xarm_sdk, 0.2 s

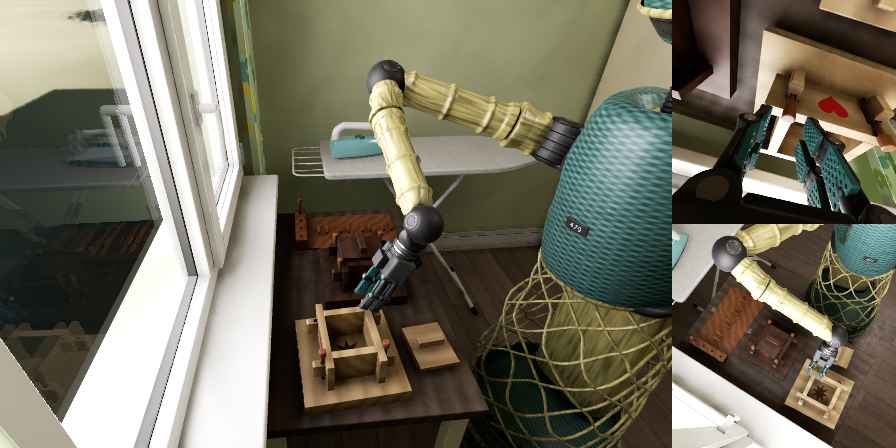R 708 -87 892, 47 -10 -88, 18 98 -1, 40. Camera 1026 526 1557, -29 -78 -55, -94 35 1
arm.set_servo_cartesian([708.2, -86.9, 892.2, -179.1, 28.9, 170.1])
arm.set_gripper_position(301)

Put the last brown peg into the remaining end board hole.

arm.set_servo_cartesian([708.2, -96.8, 920.9, -179.2, 28.9, 169.6])
